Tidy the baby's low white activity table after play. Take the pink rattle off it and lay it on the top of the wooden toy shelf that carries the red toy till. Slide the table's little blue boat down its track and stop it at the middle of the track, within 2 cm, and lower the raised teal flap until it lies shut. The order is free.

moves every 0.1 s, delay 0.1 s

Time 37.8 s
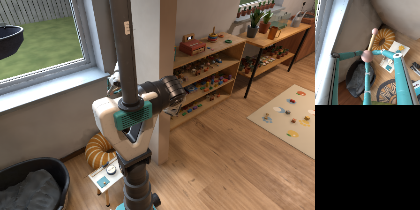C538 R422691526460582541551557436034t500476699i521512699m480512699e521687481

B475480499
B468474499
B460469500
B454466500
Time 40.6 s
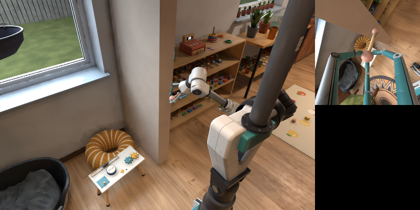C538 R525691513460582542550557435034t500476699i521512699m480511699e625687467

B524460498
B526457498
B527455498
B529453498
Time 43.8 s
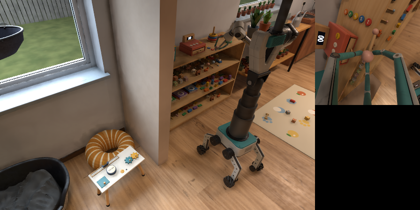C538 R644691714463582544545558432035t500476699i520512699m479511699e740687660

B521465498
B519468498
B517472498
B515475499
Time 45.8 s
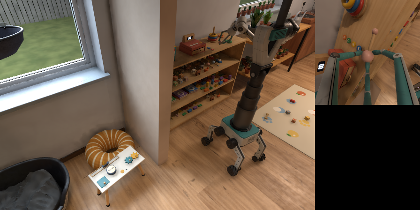C538 R659691748464582545544557431035t500476699i521511699m480512699e754684687

R497503558500502500500t501510498i486491496m513492496e489487515
R498509553t501512497i484490495m515491495e492489512
R498517544501501500500t501513497i483489494m517490494e494494507
R499525531t501514496i482489493
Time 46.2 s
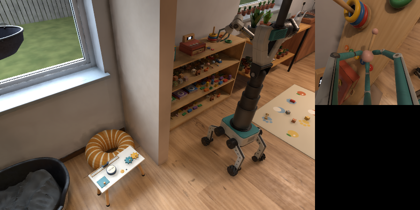C538 R659694766465582545543556429034t500476699i521511699m480511699e751680691

R499529520t501514496
R499529511t501512497i484490495m514492495
R500525505t501509498i487492496m511493496
R500519502
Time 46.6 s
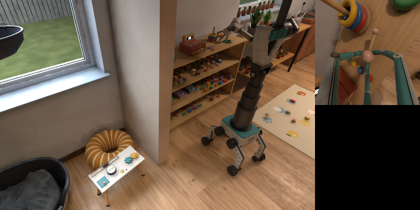C538 R659704772465582545543557430034t500476699i521512699m480511699e751682690

R500513500
R500509499
R499507499
hold
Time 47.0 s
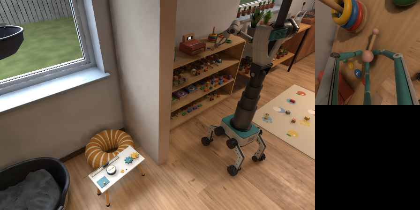C538 R659708773465582546543557430034t500476699i521512699m480511699e752683689

hold
hold
Rt500507498i490494497m509495498
R500499498t500503499i497498499m503498499
R500498498t500499500i500501500m499500500
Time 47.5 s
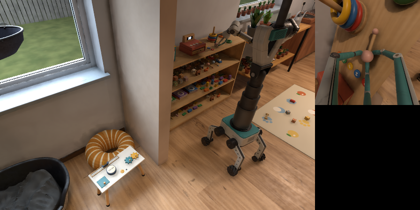C538 R659708773465582546542557430035t500475699i521512699m479511699e752683688

R500497498i501501500m499501500
R501494497t500499500i501501500m499501500
R502491496t500498500i502501500m498502500
R504485493t500495500i505503500m495503500e502499500
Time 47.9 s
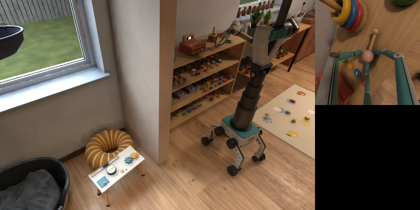C538 R659707772465582546543557430040t500473699i523513699m477512699e752683689

R507480489t500490500i509505500m491506500
R510475484t500486500i513507500m487508500
R513472479t500486500i513507500m487508500
R518469472
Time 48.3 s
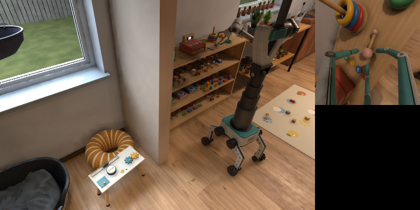C538 R662701768465582546542558430071t500458700i536521699m464521699e755682688

R521469465e520499496
R522471460i501501500e520500494
R521473460e519500493
R519477464e517499494
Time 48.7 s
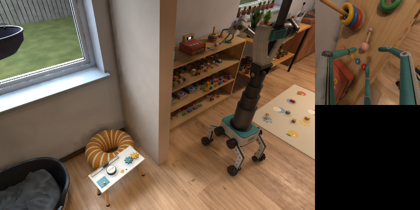C538 R669691756465581546542558430079t500454699i540523699m460523699e761682686

R516480469
R513485475
R509488482
R505492489
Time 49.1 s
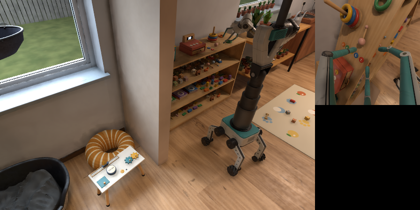C538 R674686748465582546542558430079t500454699i540523699m460523699e765682685

R502496494
hold
R500499498
hold
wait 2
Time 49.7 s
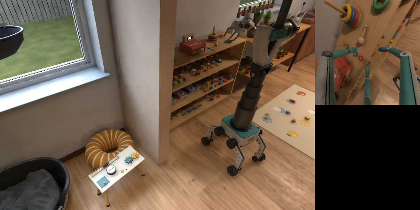C538 R674685747465582546542557430079t500454699i540523699m460523699e766682685

hold
R500497499
hold
hold
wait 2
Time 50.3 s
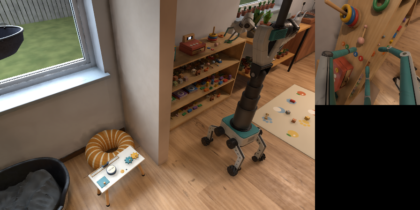C538 R674685747465582546543557430079t500454699i540523699m460523699e766681685

hold
hold
hold
hold
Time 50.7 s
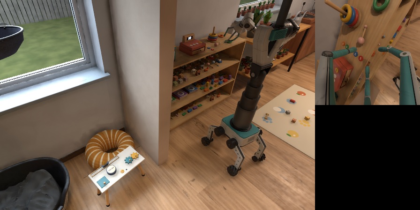C538 R674685747465582546543557430079t500454699i540523699m460523699e766681685

hold
hold
hold
hold
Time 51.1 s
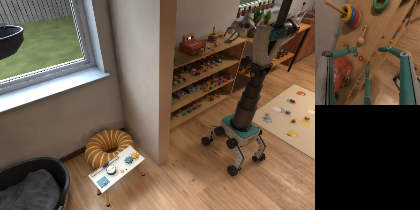C538 R674685747465582546543557430079t500454699i540523699m460523699e766681685

done
